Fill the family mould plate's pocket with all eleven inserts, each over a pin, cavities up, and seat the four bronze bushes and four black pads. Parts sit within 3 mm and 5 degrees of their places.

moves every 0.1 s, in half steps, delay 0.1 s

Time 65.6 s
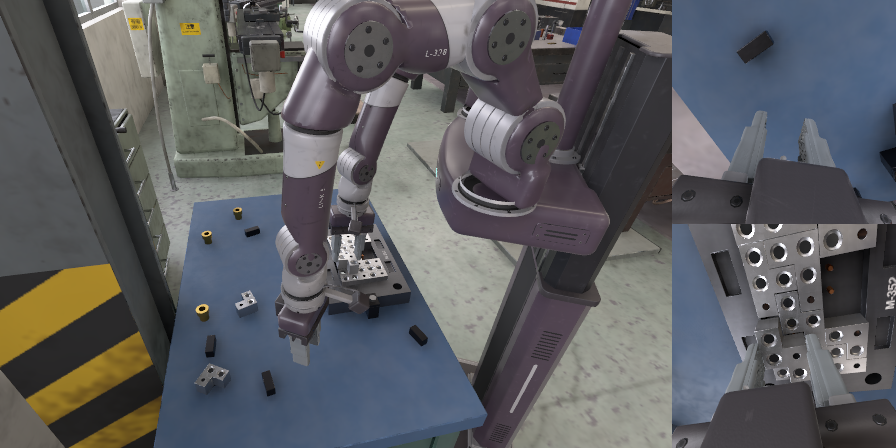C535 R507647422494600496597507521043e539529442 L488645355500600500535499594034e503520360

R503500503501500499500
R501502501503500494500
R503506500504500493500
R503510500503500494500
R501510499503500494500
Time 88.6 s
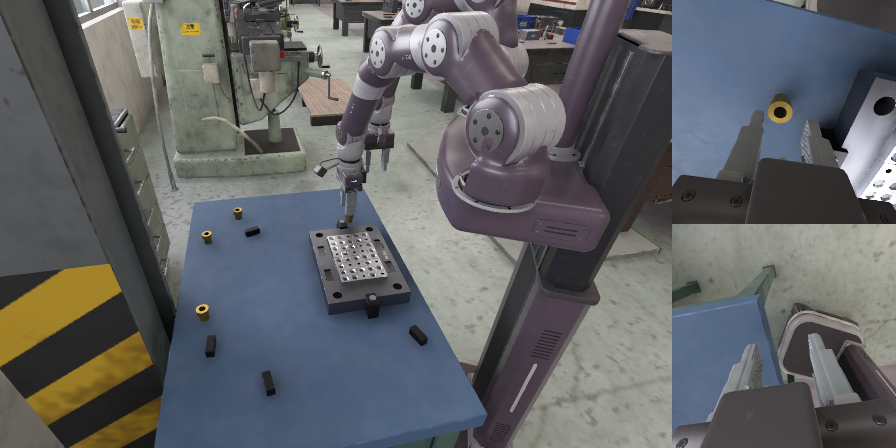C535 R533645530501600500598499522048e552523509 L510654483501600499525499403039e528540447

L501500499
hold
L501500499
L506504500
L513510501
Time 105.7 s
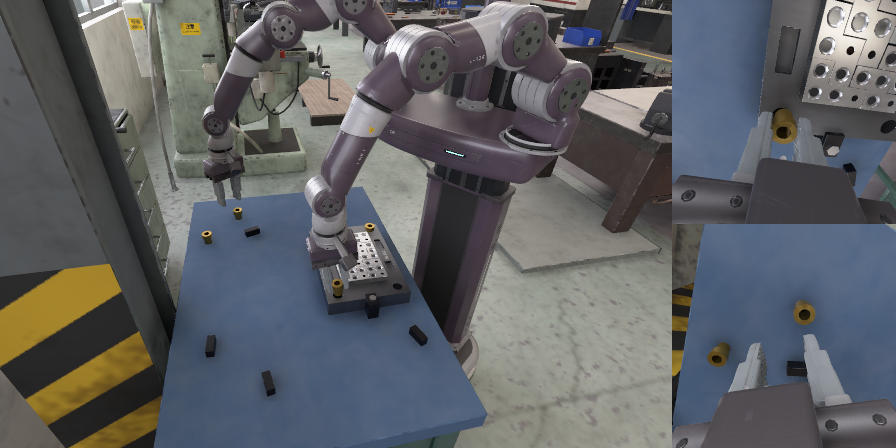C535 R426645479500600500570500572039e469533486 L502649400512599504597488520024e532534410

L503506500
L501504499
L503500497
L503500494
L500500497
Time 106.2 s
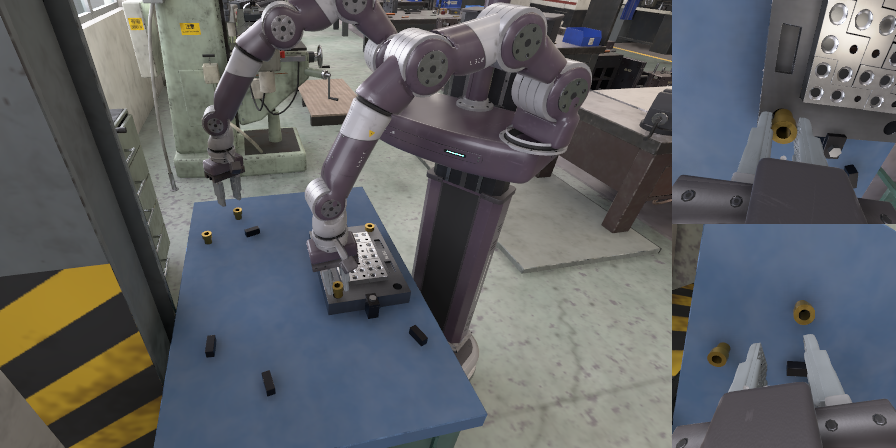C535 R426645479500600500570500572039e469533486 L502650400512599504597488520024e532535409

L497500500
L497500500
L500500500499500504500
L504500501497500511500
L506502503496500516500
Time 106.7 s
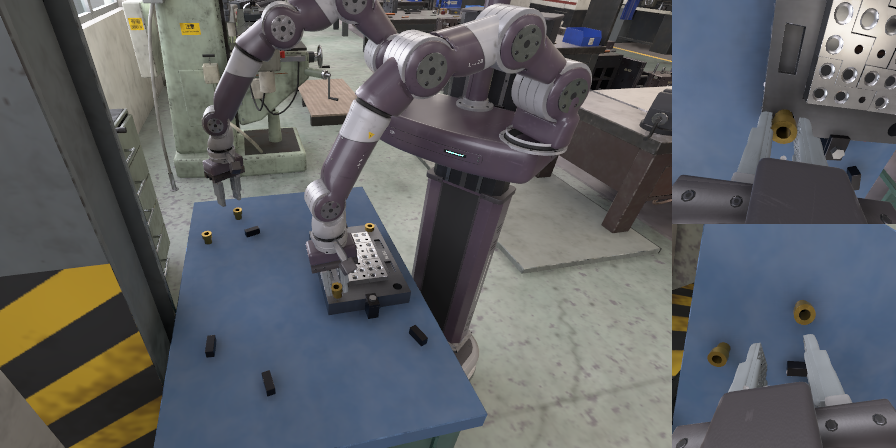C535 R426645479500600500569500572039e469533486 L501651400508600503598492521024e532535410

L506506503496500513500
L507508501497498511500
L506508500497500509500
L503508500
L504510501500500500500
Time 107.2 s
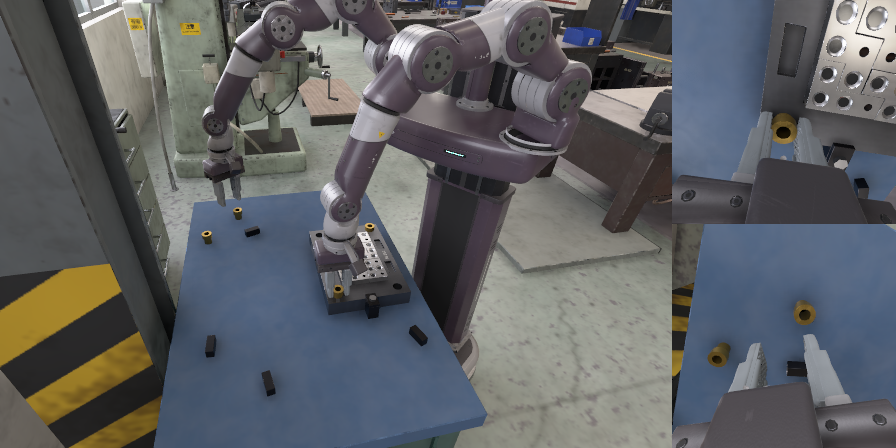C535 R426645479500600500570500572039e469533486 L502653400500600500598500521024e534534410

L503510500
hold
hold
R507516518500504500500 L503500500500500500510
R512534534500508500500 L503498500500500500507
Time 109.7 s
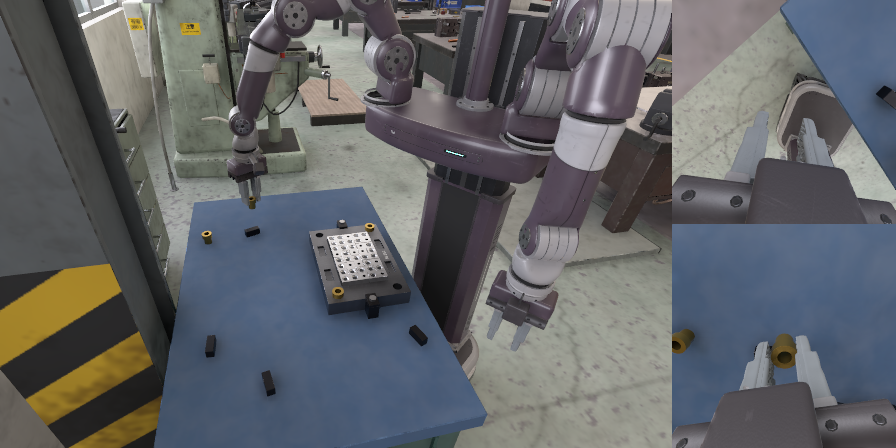C535 R448642476500600501574500567025e479523484 L583645359499600500410499543031e587519373

R634492432504502490500 L586502464500428497500e565506479
R634500435504500490500 L555500475499452499500
R631508438504500490500 L528498488499476499500
R625518443506502491500 L511498497
R598530456507502493500
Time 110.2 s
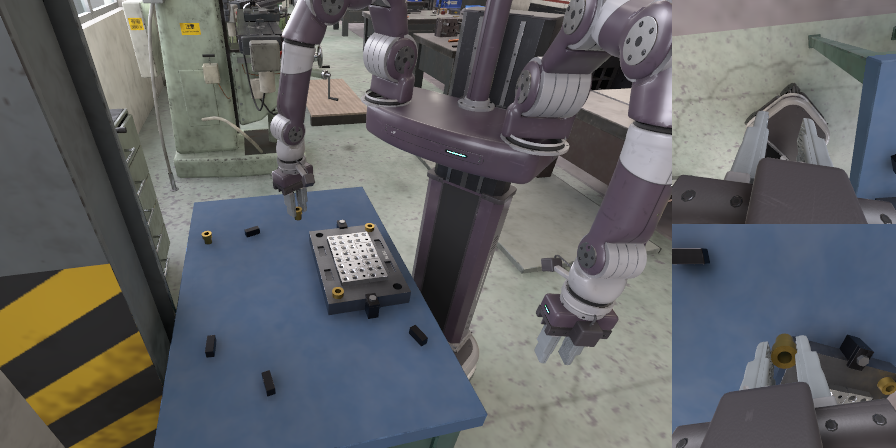C535 R481643459506600507575491566025e494519468 L596645353499600500400499506031e597520370

R566538472504500493500
R534526488501500496500e511524480
R511510497e507510496
Re504502504 Le499500501
hold
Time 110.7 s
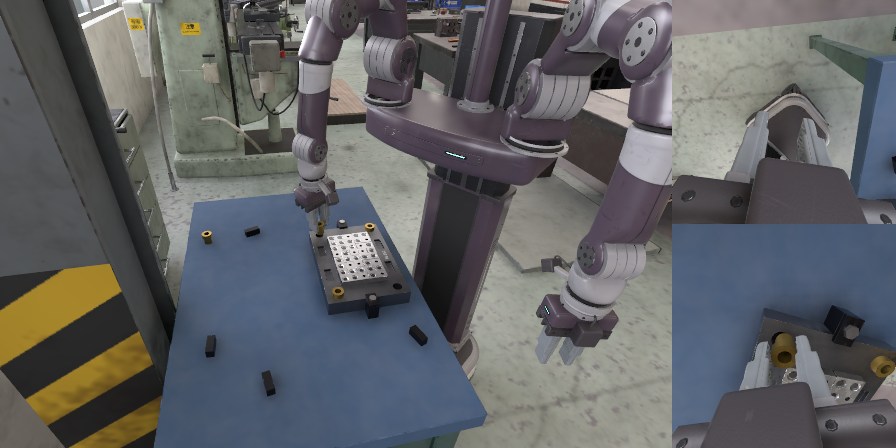C535 R490648455508599509574488566025e497524463 L596645353500600500400500506031e597520370

hold
hold
hold
R499500501
hold
R499500501
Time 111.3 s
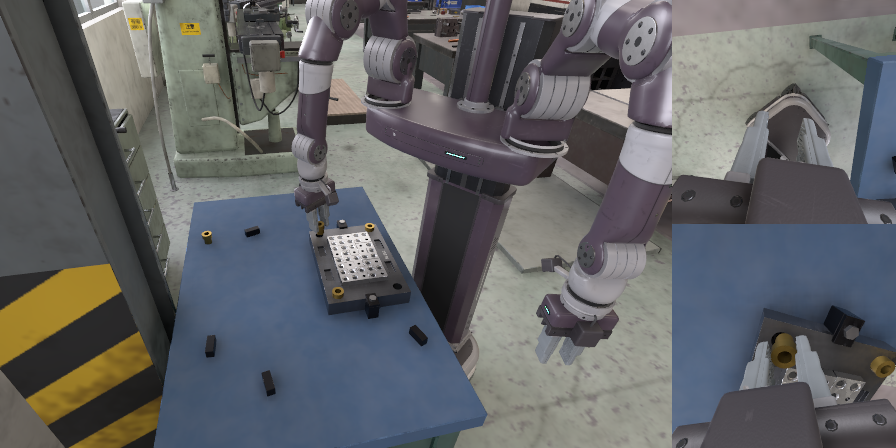C535 R490649455508599509574488566025e497524463 L596645353500600500400500506031e597520370

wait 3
R500500503
R499504501500498500500
R500506500499496499500
R500506500
hold
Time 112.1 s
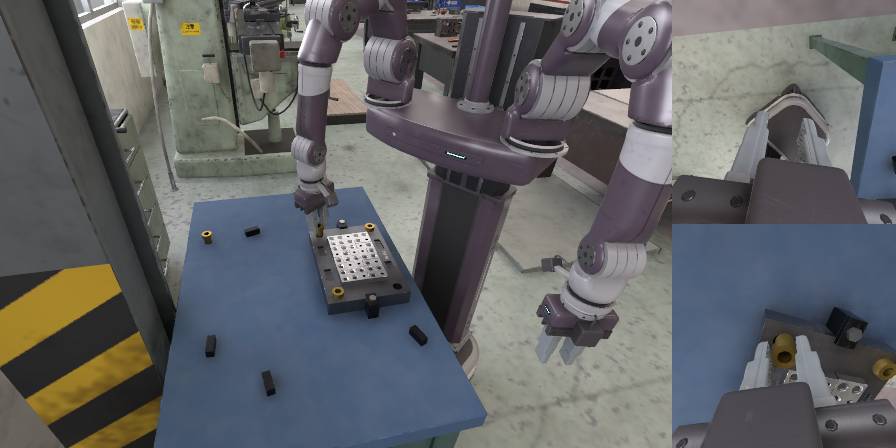C535 R489650455509599509573487567025e496526462 L596645353500600500400500506031e597520370

R497500497
R496502496
hold
R497500500496500504500
R500502503492500509500
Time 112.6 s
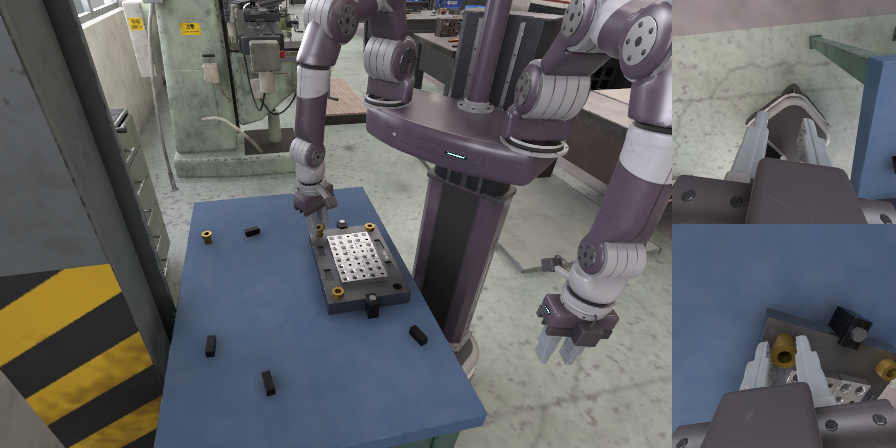C535 R489651454509599509573487567025e496526462 L596645353500600500400500506031e597520370

R501504504489500511500
R500506506490500510500
R500506506492500509500
R501508504494500506500
R500510503
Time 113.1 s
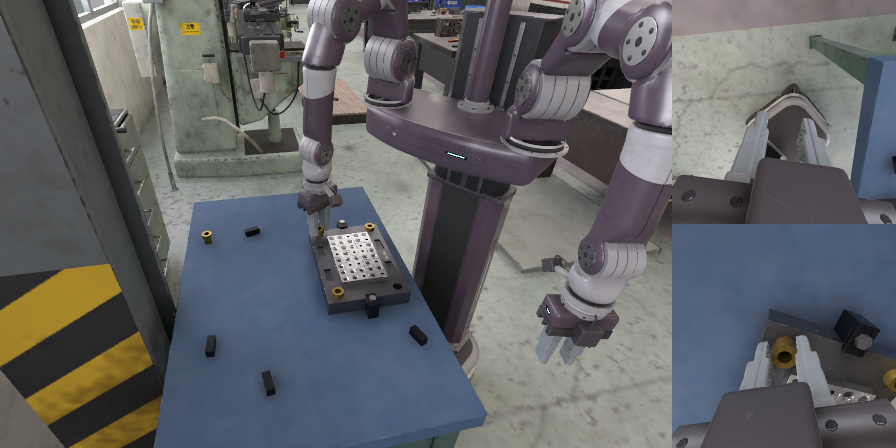C535 R490652455500600500574499568025e498527464 L596645353500600500400500506031e597520370

R500510503
R500510503
R500508503
hold
hold
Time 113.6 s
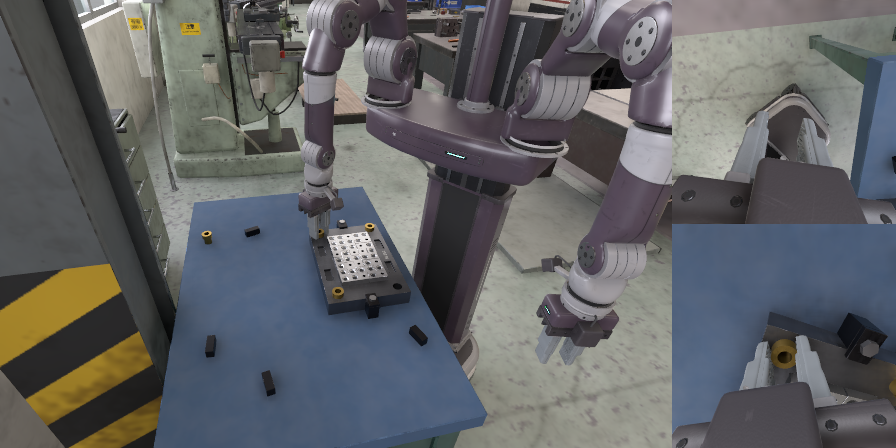C535 R490655455500600500574500568025e497528463 L596645353500600500400500506031e597520370

R500502503500500500510
R500502503500500500506
R500500503
R500494503
R500490503
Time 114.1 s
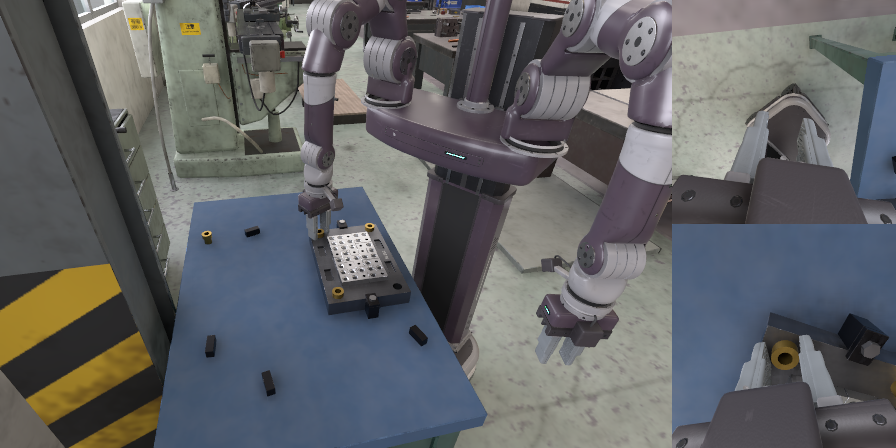C535 R489655455500600501574499568031e498528463 L595645353500600500400500506031e597520370

R499474501
R487458502500500500508
R455458503
R418472504
R386486506
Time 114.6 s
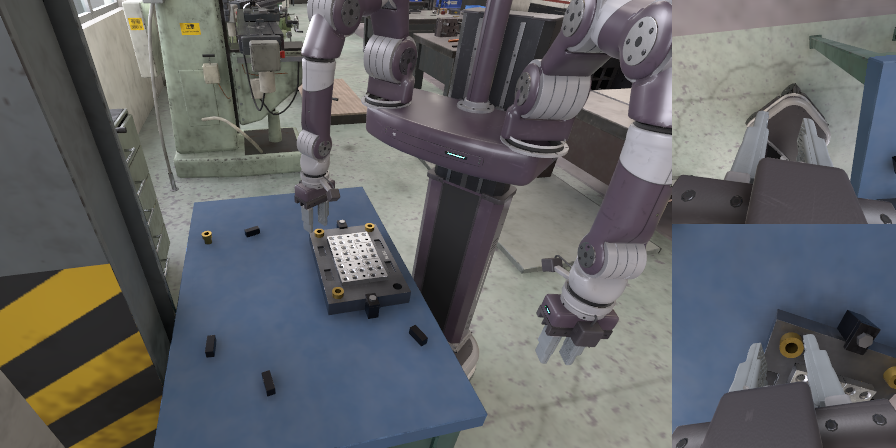C535 R483647455500600500574500568039e495522467 L596645353500600500400500506031e597520370

R364494507
R354498506
R354498506
R356498507
R356500507500500503500
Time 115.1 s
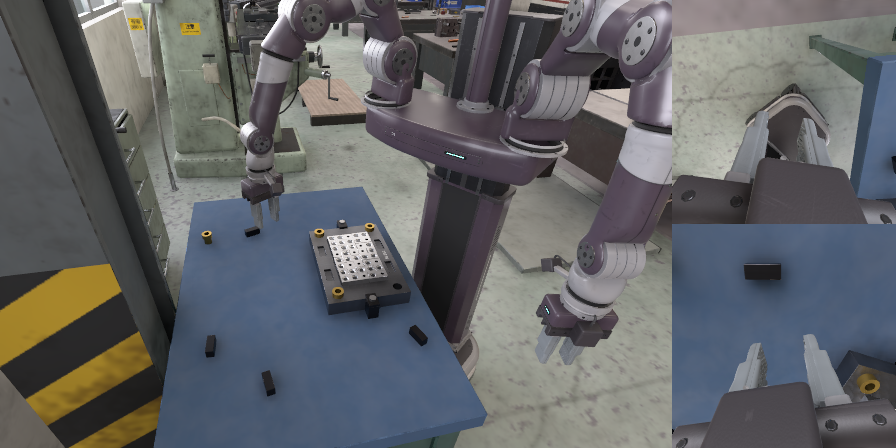C535 R448646456501600500574499568039e477530472 L595645353500600500400500506031e597520370

R357512506
R366524506
R397536505
R431540505
R466528503
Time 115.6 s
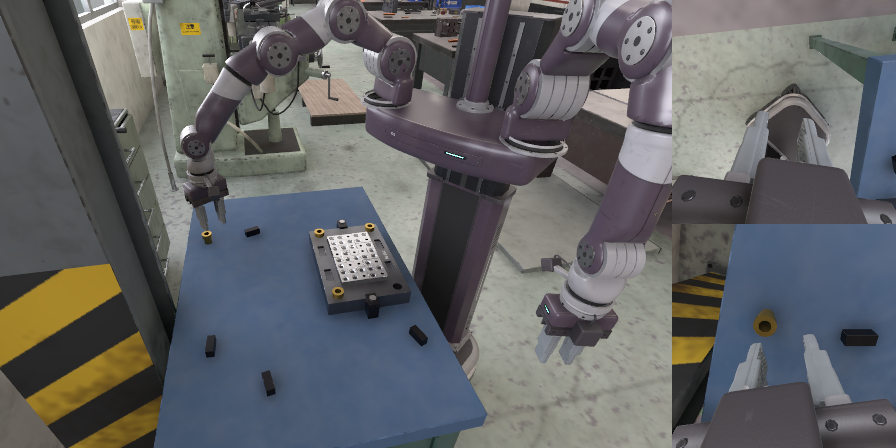C535 R416652457502600501574498567039e464550474 L595645353500600500400500506031e597520370

hold
hold
hold
hold
hold
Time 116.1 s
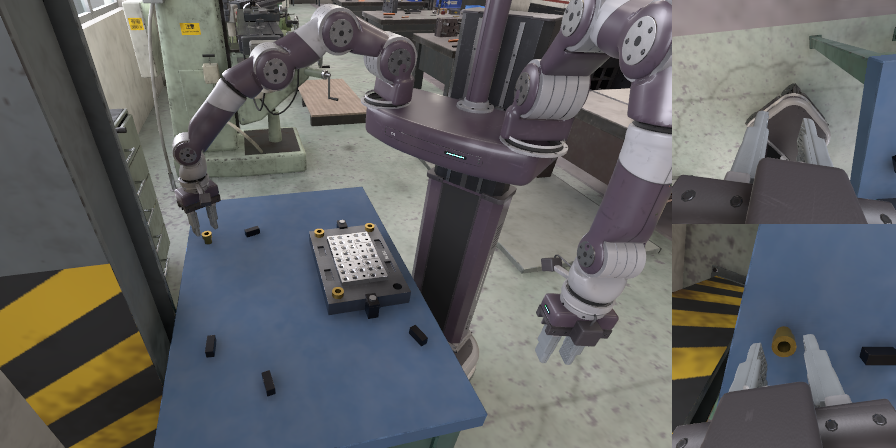C535 R413654457500600500574499567039e463552474 L596645353500600500400500506031e597520370

R501508499
R501516499
R501520499
R500518500
R501512501
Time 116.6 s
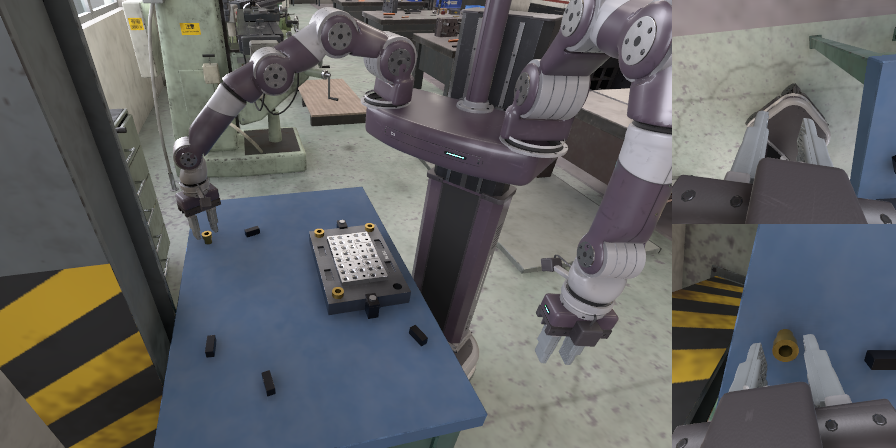C535 R413658456501600500574499567039e463556474 L595645353500600500400500506031e597520370

R501504501499500501461
hold
R501496501
hold
hold
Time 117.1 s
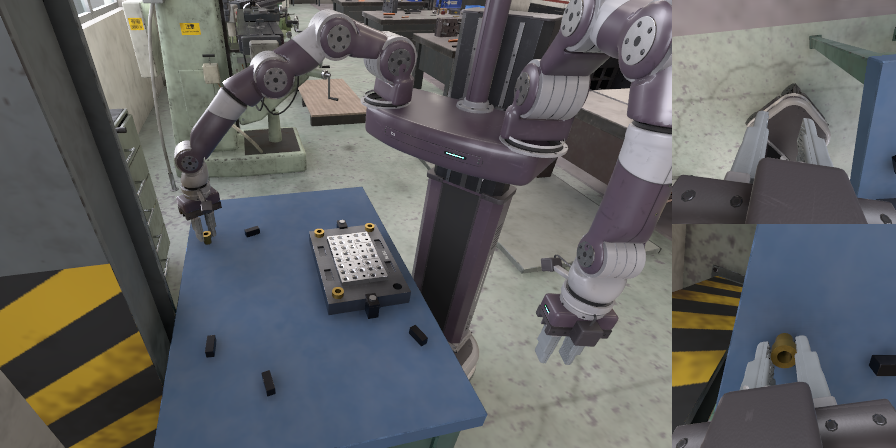C535 R413659456500600500574500567024e463556474 L595645353500600500400500506031e597520370

hold
R503494500
R513476496500498500500
R531454488500496500500
R563426475500492500500
R594410463501490499500
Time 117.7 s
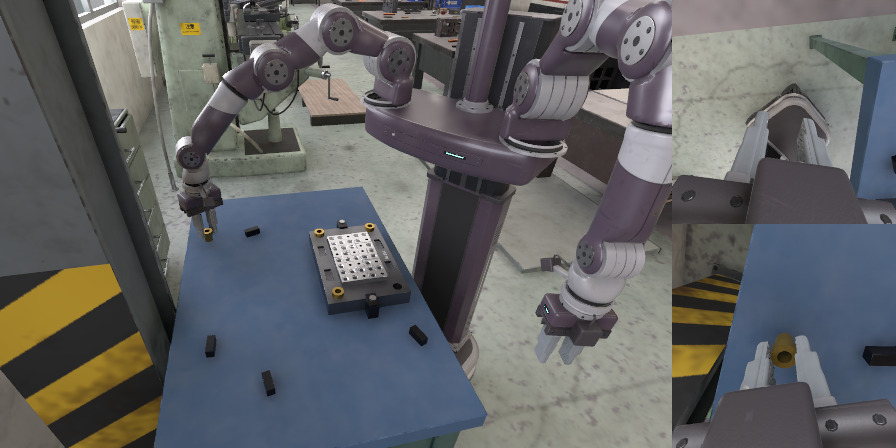C535 R417653454499600500572501569024e467545472 L595645353500600500400500506031e597520370

R614424455503488497500
R624454450501486496500
R627480450500484494500
R627494450500484494500
R627498450501484496500
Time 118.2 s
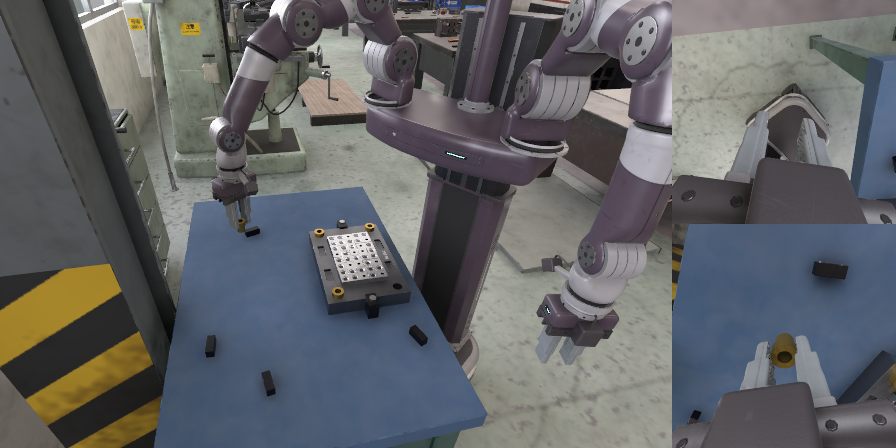C535 R447640442500600501563499577024e483526464 L596645353500600500400500506031e597520370

R627498450501486496500
R628498452501486496500
R628500452501484496500
R627500450503484497500
R627500450503486497500
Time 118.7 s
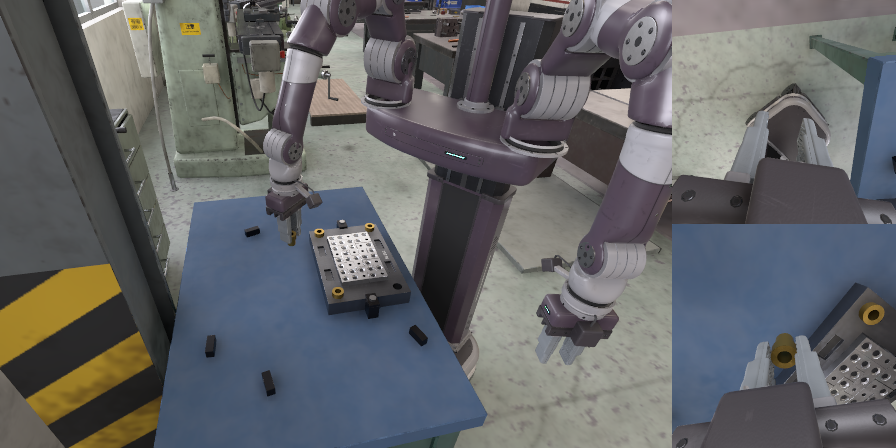C535 R480640429501600504552496585024e501521453 L596645353500600500400500506031e597520370

R628498452504486496500
R628498452504484496500
R627498453504484496500
R625502452504484499500
R622516452504486499500
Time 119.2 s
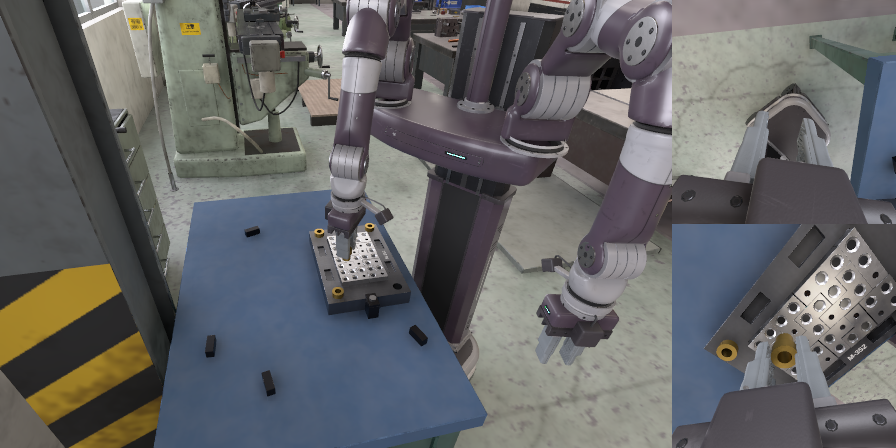C535 R513640416501600509540492591024e522522443 L596645353500600500400500506031e597520370

R614532458504486499500
R587540468504490499500
R558538478501494499500
R528524491
R510508498499498499500
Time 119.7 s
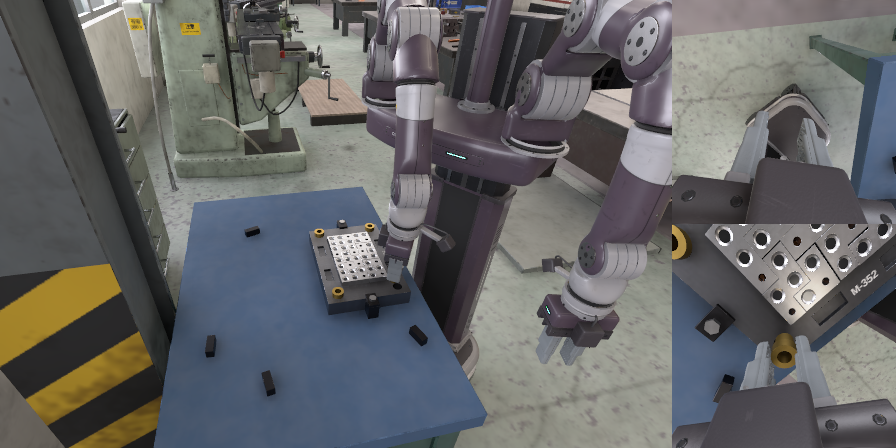C535 R535648407499599513531488594024e534532435 L596645353500600500400500506031e597520370

hold
hold
hold
R501502501
R501504501
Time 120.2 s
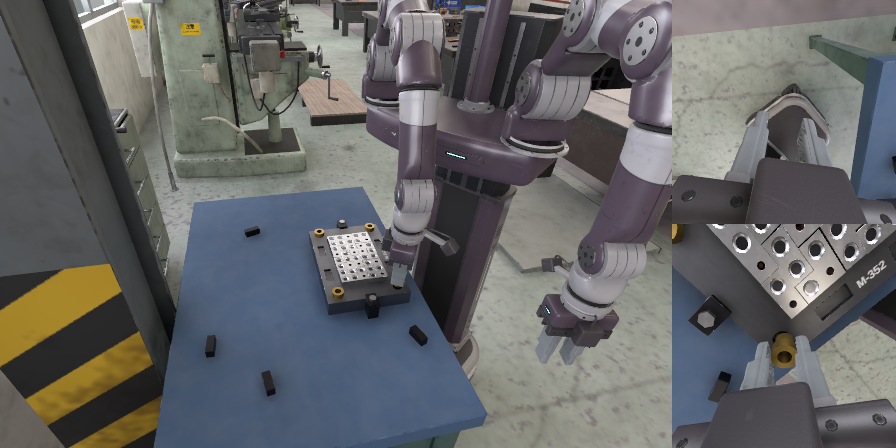C535 R535649407500599513531488594024e534532435 L596645353500600500400500506031e597520370

R500506503
R500504503
R497502503
R494500500
R496500499
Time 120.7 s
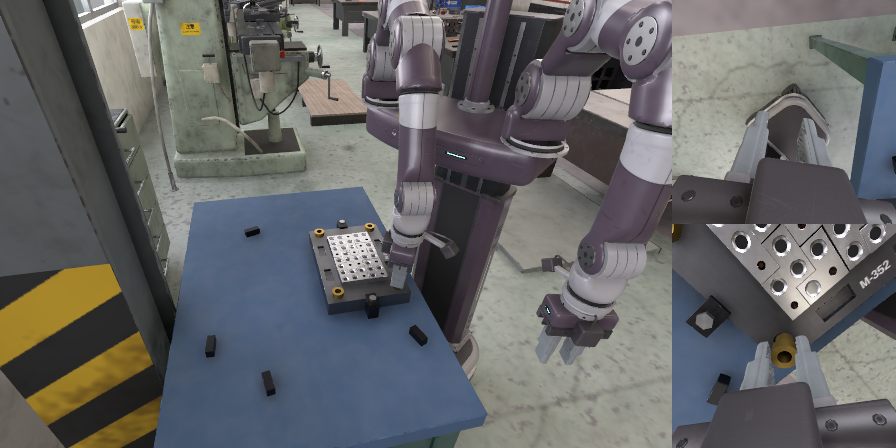C535 R535650407500599513531488594024e534533435 L596645353500600500400500506031e597520370

R501498499
R503500497
R503500500497498500500
R501500501492498500500
R500500506486500500500
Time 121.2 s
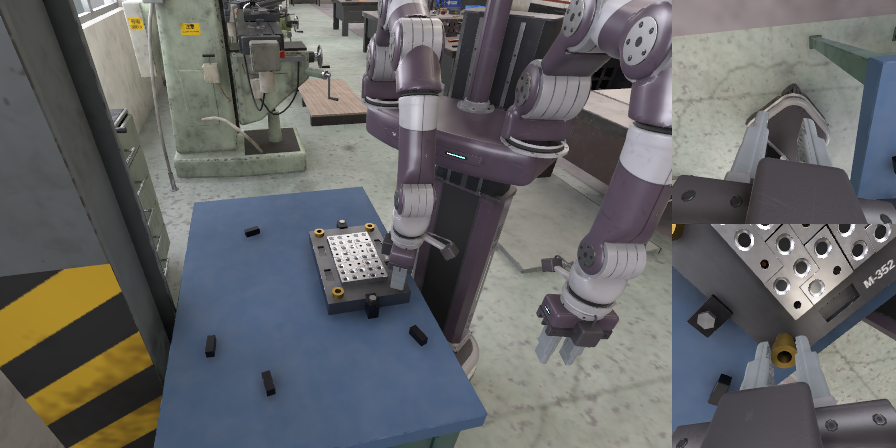C535 R535651406499599511530490595024e534533435 L596645353500600500400500506031e597520370

R500504506484500499500
R500506506486500500500
R499508504489500500500
R499510504
R500510503
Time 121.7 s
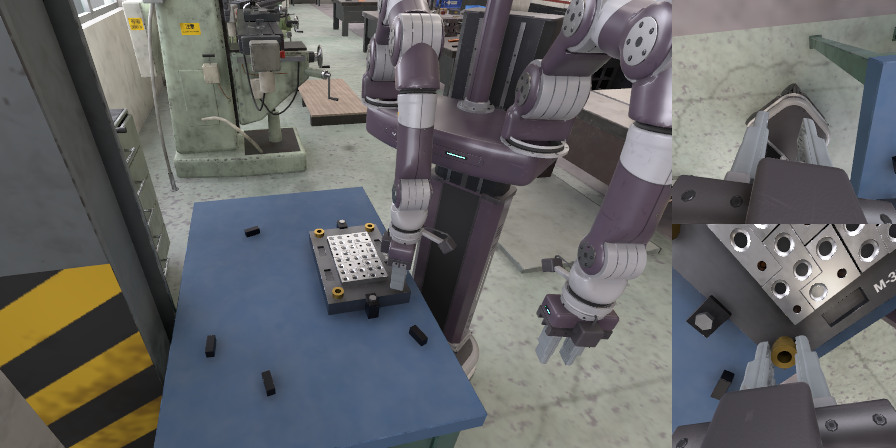C535 R535653407500600500530500595024e534533437 L596645353500600500400500506031e597520370

R500510503
R500508503
hold
hold
R500500503500500500510
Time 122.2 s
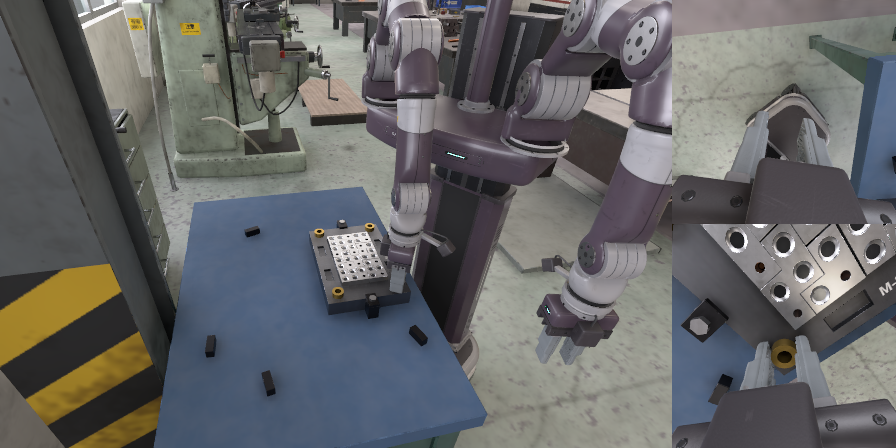C535 R535655407500600500530500595024e534534437 L596645353500600500400500506031e597520370

R500498503500500500507
R501496501
R500490503
R500478503
R500466497501496499521
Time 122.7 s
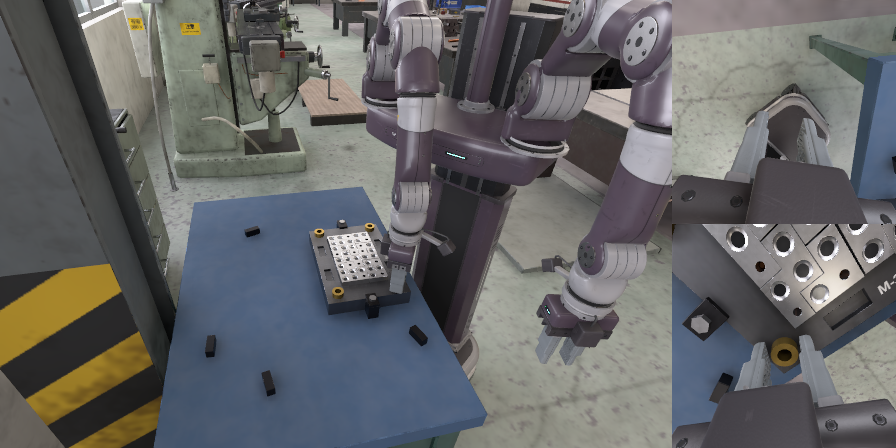C535 R535653407500600500530500595031e534532437 L596645353500600500400500506031e597520370

R505466480501482499500
R512472459500464500500
R519484432500442500500
R524496412500426500500
R526514408500422500500
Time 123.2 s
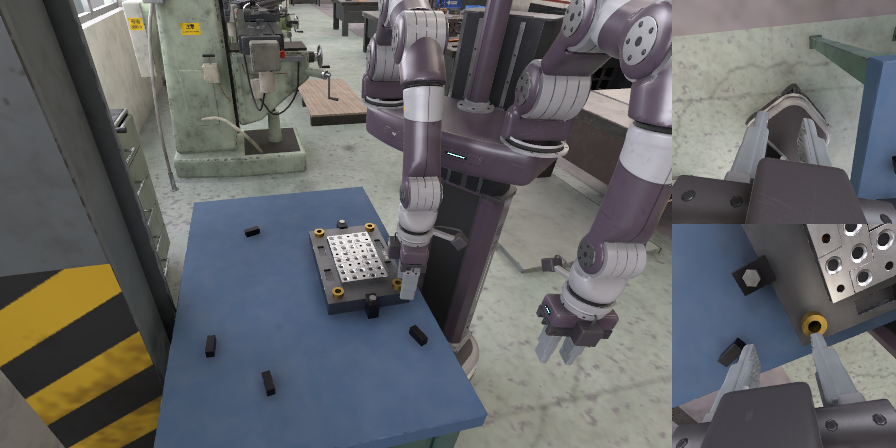C535 R539647393500600501491499600052e536533433 L596645353500600500400500506031e597520370

R523530413497426500500
R518536436497444500500
R511532460497464500500
R505518483497482500500
R501506496
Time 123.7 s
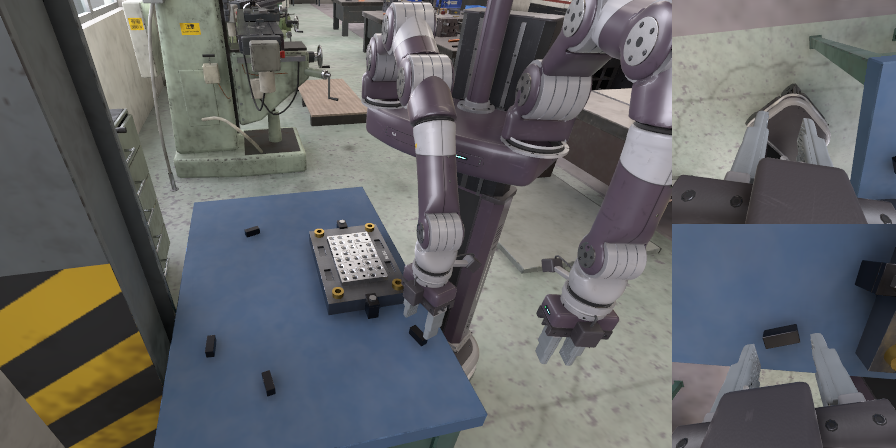C535 R543655378500600501449499586052e539548427 L596645353500600500400500506031e597520370

R501500501
hold
hold
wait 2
R500496503
hold
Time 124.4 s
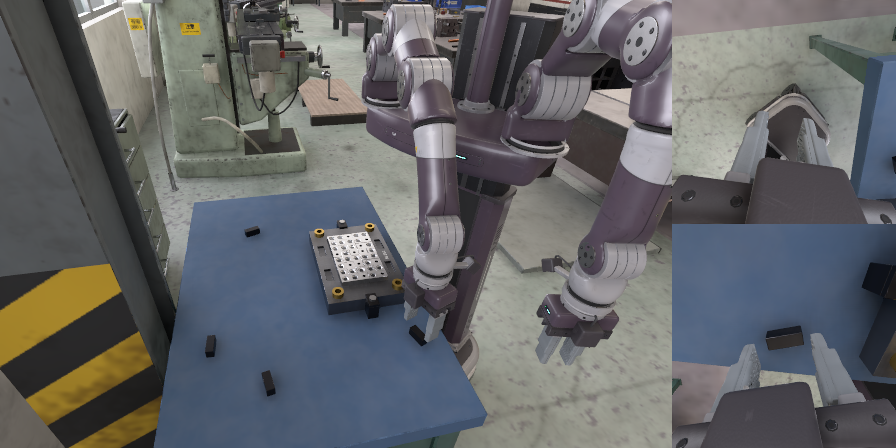C535 R543655378500600500449500586052e539548427 L596645353500600500400500506031e597520370

hold
hold
R499504504
R499512504
R500520503
R500522503
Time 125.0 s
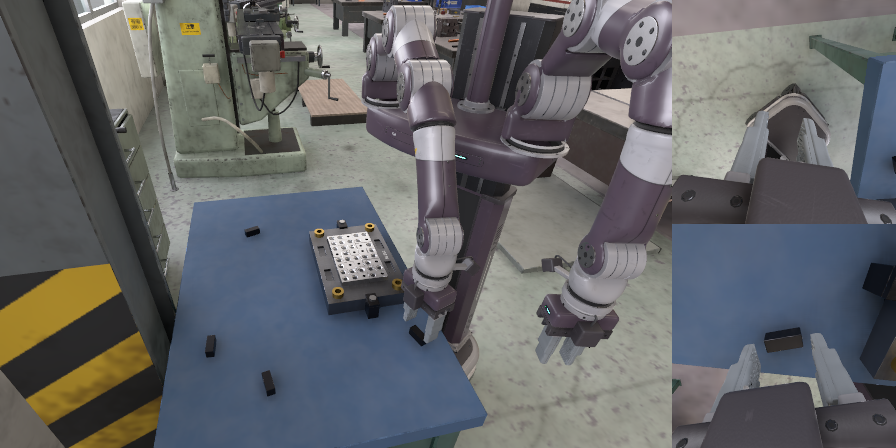C535 R543658378500600500449500586052e539550426 L596645353500600500400500506031e597520370

R500522503500498500500
R499518501
R500512503
R500504503499500499460
R500498503499500499460
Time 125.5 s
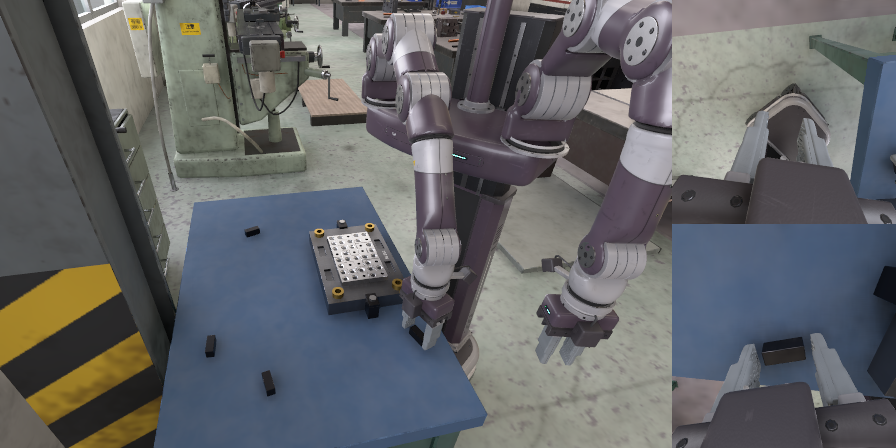C535 R543662378500600500448500585039e539554426 L596645353500600500400500506031e597520370

R499496501500500500461
hold
R501496501
hold
R500494506e499506513 Le500502497
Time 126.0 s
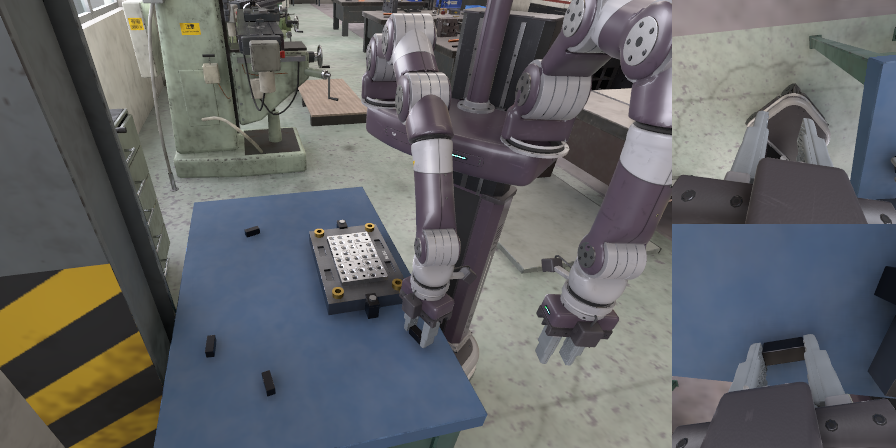C535 R543662378500600500448500585039e539554426 L596645353500600500400500506031e597520370

R496478516500504500500
R493456533500508500500
R488430564500514500500
R481418599503518500500
R476438622506524500500
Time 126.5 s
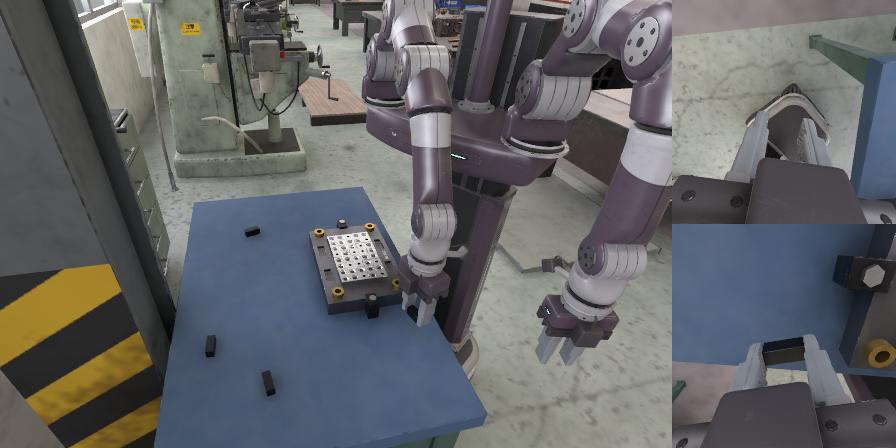C535 R541649390500600499456501590039e537537434 L596645353500600500400500506031e597520370

R473468633507526501500
R473494633510526501500
R477508623510524501500
R483522595510518501500
R488528564507512501500
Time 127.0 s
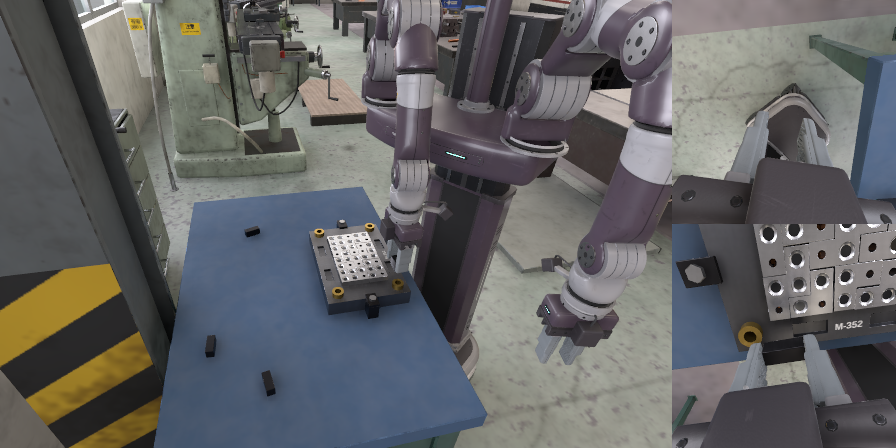C535 R535648420500600505476495597039e534526445 L596645353500600500400500506031e597520370

R492520534
R497506514
hold
hold
hold
R500502500
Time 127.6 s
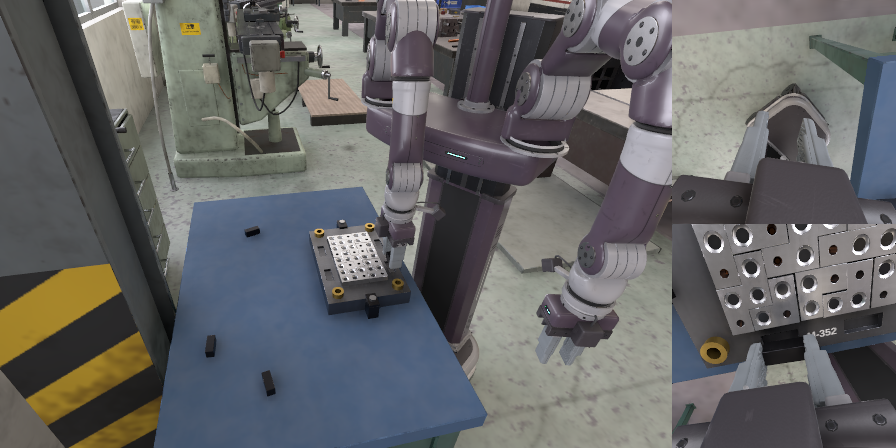C535 R534650425500600507478493597039e533528445 L596645353500600500400500506031e597520370

R500508500
R500510503500502500500
R500508503
R500504503
R497502503
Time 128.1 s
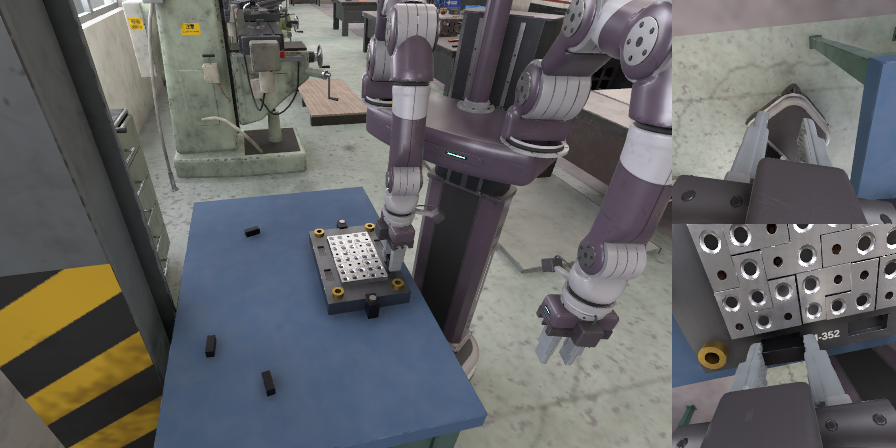C535 R534652424500600507479493598039e533530444 L596645353500600500400500506031e597520370

R493500501
R496500499
R500500497
R501500496
R503500497
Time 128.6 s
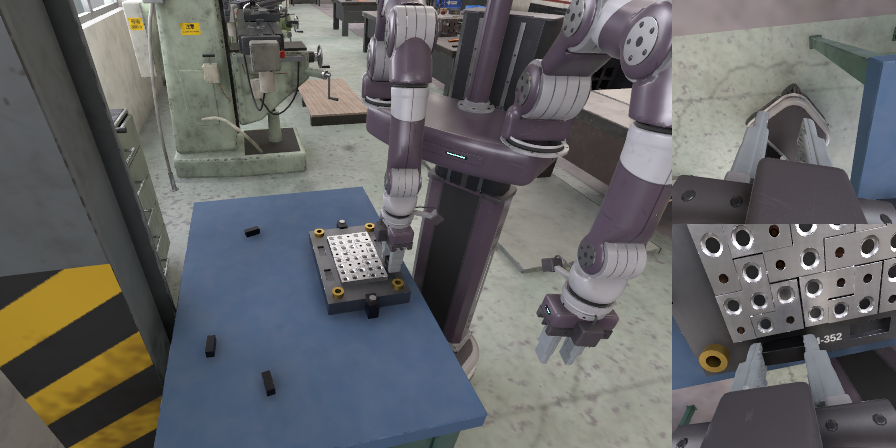C535 R533653424500600507479493597039e533530443 L596645353500600500400500506031e597520370

R503500500494500500500
R501502501492500500500
R501504501490500499500
R500506503492500500500
R500506503493500499500
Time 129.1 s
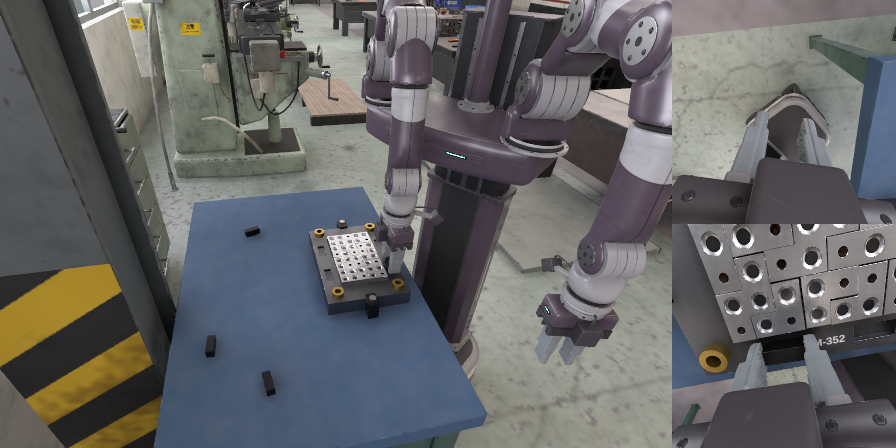C535 R533654424500600502479498598039e533531444 L596645353500600500400500506031e597520370

hold
hold
R500500503500500500510
R500498503500500500506
hold
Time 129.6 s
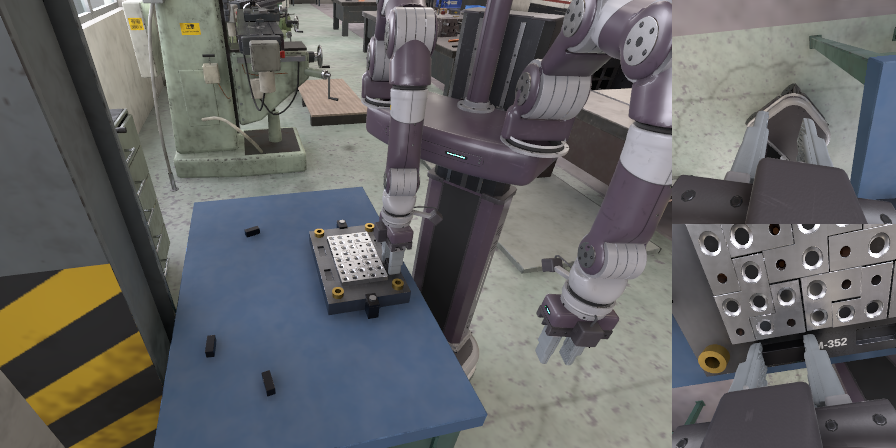C535 R533655424500600500479500598047e533531445 L596645353500600500400500506031e597520370

R500496503
R500490503
R499474504
R490458507500504500508
R463456520500514500500
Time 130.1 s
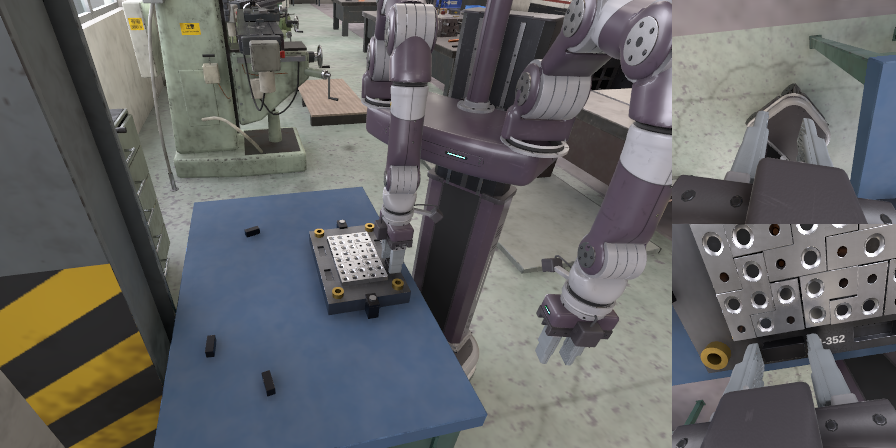C535 R533651424500600500479500598045e532526447 L596645353500600500400500506031e597520370

R432464532500526500500
R402480546500538500500
R383494557501548501500
R375500562501552501500
R372500562501552501500
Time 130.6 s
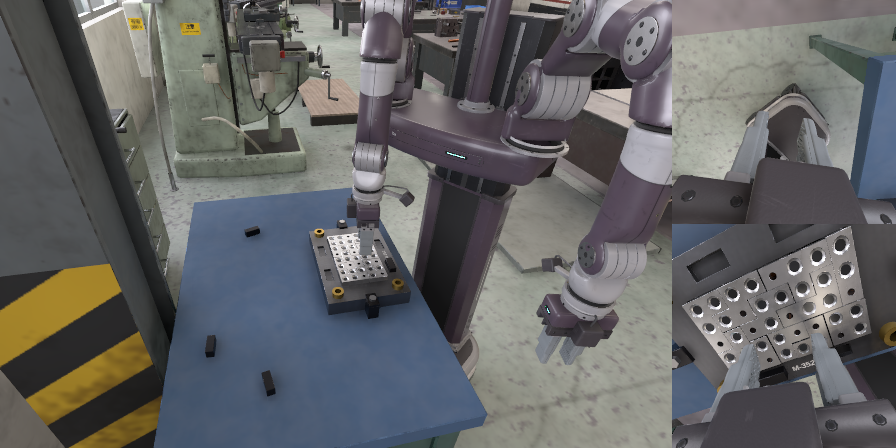C535 R511645434501600500509500600053e515521454 L596645353500600500400500506031e597520370

R371500564500550503500
R371500564501550504500
R372500565503550503500
R371498564503552503500
R372500565503552503500
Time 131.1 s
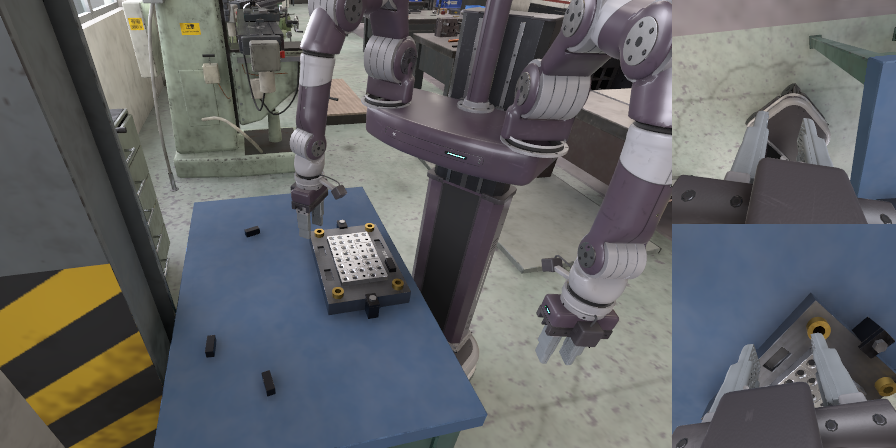C535 R479645449502600500552499585053e493522466 L596645353500600500400500506031e597520370

R372504565503552503500
R375520562501550504500
R383536559501546504500
R410546546501536501500
R441542532501524501500
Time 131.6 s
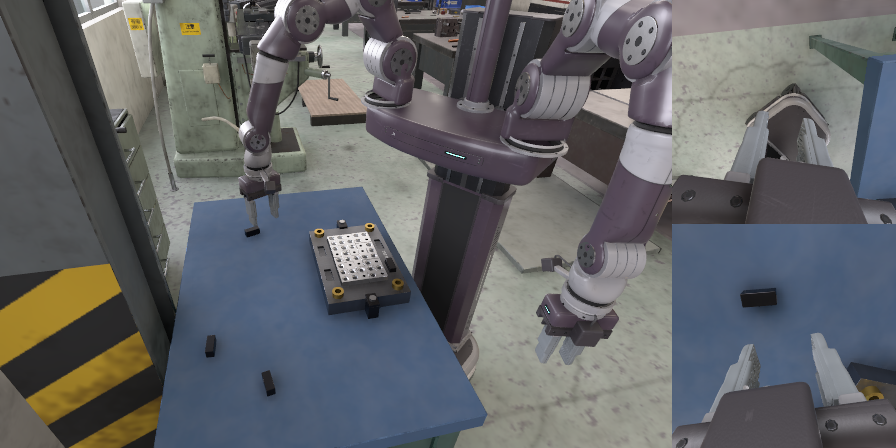C535 R447650464501600500583499555053e475533476 L595645353500600500400500506031e597520370

R470526516501512504500
hold
hold
hold
hold
